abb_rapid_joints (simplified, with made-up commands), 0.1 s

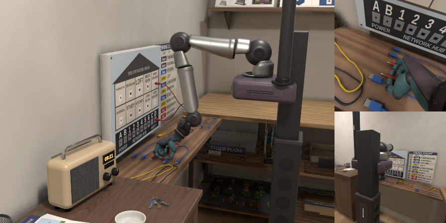R joints -11 84 12 108 -2 -53 17, 431 216 -4, 0 39 -92, 100 1 0, 0, tips 18 34 106, 19 56 108, 7 43 65, -9 40 58, -21 41 53. Torso joints 865. Base. Camera -117 1757 624, 32 -92 -24, -94 -33 1
MoveAbsJ [-10.7,84.2,12.1,107.9,-2.0,-52.7,16.6], v10, fine, tool0;
g_MoveTo 0.3;
Set_thumb [17.8,34.4,105.9];
Set_index [18.6,56.2,107.7];
Set_middle [6.7,43.2,65.3];
Set_ring [-9.4,40.4,57.8];
Set_little [-21.3,40.7,52.7];
Set_torso [865.4];
Set_base [0.0,0.0,0.0];

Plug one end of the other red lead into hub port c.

MoveAbsJ [-10.7,84.1,12.1,107.9,-2.1,-52.7,16.6], v10, fine, tool0;
g_MoveTo 0.6;
Set_thumb [18.3,43.4,102.3];
Set_index [20.0,47.6,103.2];
Set_middle [6.6,43.2,63.2];
Set_ring [-10.4,41.4,56.8];
Set_little [-21.1,41.0,52.0];
